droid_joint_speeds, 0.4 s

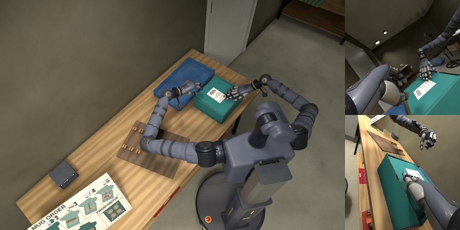R joints 54 46 -56 93 102 -65 -51, 526 -135 75, 3 19 -98, 11 98 19, 29, tips 56 104 74, 27 142 99, 4 154 102, -17 145 97, -40 123 85. L joints 56 60 -52 100 137 -44 -62, 544 151 227, 22 -63 -74, -23 71 -67, 21, tips 15 -29 124, 24 -65 126, 6 -64 125, -10 -41 65, -21 -39 59. Torso joints 642. Base. Camera -395 408 1451, 54 -5 -84, -17 -98 -6

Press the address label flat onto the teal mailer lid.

[0.00, 0.00, 0.00, 0.01, 0.00, 0.00, 0.01, 0.72, 0.000, 0.000, 0.000, 0.001, -0.003, 0.003, 0.000, -0.003, 0.003, 0.000, 0.000, 0.000, 0.000, 0.000, 0.000, 0.00, 0.00, 0.00, 0.00, 0.00, 0.00, 0.00, 0.78, 0.000, 0.000, 0.000, 0.000, 0.000, 0.000, 0.000, 0.000, 0.000, 0.000, 0.000, 0.000, 0.000, 0.000, 0.000, 0.000, 0.000, 0.000, 0.000]
